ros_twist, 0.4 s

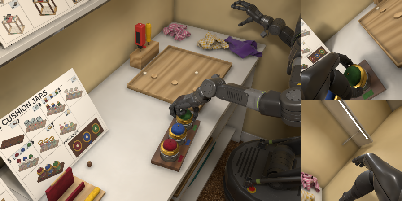R 410 -322 183, 89 -22 -41, 43 9 90, 96, tips 15 -12 123, 21 106 124, 4 106 125, -13 107 122, -28 104 102. L 399 457 69, 2 0 -100, -100 -2 -2, 62, tips 20 -7 124, 23 -85 125, 5 -84 124, -10 -43 56, -22 -41 51. Base. Camera 44 1491 1025, 34 -70 -63, -90 -44 0

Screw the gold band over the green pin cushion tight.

right_twist: {linear: {x: 0.002, y: 0.002, z: 0.000}, angular: {x: 0.00, y: 0.00, z: 0.00}}
right_gripper: {position: 0.096}
right_thumb: {thumb_x: 0.000, thumb_y: 0.000, thumb_z: 0.000}
right_index: {index_x: 0.000, index_y: 0.000, index_z: 0.000}
right_middle: {middle_x: 0.000, middle_y: 0.000, middle_z: 0.000}
right_ring: {ring_x: 0.000, ring_y: 0.000, ring_z: 0.000}
right_little: {little_x: 0.000, little_y: 0.000, little_z: 0.000}
left_twist: {linear: {x: 0.002, y: 0.001, z: 0.014}, angular: {x: 0.00, y: 0.00, z: 0.00}}
left_gripper: {position: 0.066}
left_thumb: {thumb_x: 0.005, thumb_y: 0.109, thumb_z: 0.025}
left_index: {index_x: 0.002, index_y: -0.058, index_z: 0.007}
left_middle: {middle_x: -0.003, middle_y: -0.051, middle_z: 0.009}
left_ring: {ring_x: 0.000, ring_y: 0.000, ring_z: 0.000}
left_little: {little_x: 0.000, little_y: 0.000, little_z: 0.000}
cmd_vel: {linear: {x: 0.000, y: 0.000}, angular: {z: 0.000}}
